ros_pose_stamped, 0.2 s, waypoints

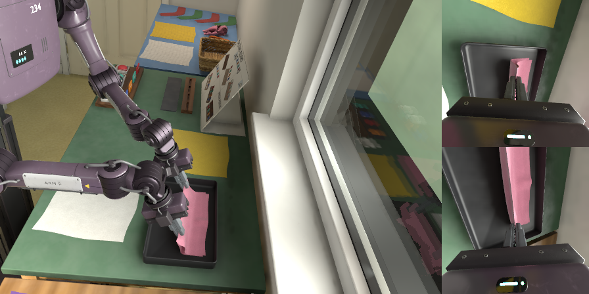R 587 -87 69, 42 12 -90, 87 24 44, 2. L 538 86 70, 42 12 -90, 87 24 44, 2. Base. Camera 737 -670 846, -11 78 -61, 95 26 16
right_pose: {position: {x: 0.5867, y: -0.0873, z: 0.0691}, orientation: {x: 0.590, y: 0.775, z: 0.180, w: 0.136}}
right_gripper: {position: 0.0019}
left_pose: {position: {x: 0.5380, y: 0.0862, z: 0.0698}, orientation: {x: 0.590, y: 0.776, z: 0.178, w: 0.137}}
left_gripper: {position: 0.0018}
base: {forward: 0.0000, left: 0.0000, turn_left: 0.000}

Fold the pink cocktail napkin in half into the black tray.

right_pose: {position: {x: 0.5767, y: -0.0901, z: 0.0592}, orientation: {x: 0.584, y: 0.774, z: 0.194, w: 0.145}}
right_gripper: {position: 0.0000}
left_pose: {position: {x: 0.5289, y: 0.0836, z: 0.0598}, orientation: {x: 0.588, y: 0.772, z: 0.191, w: 0.147}}
left_gripper: {position: 0.0000}
base: {forward: 0.0000, left: 0.0002, turn_left: 0.000}
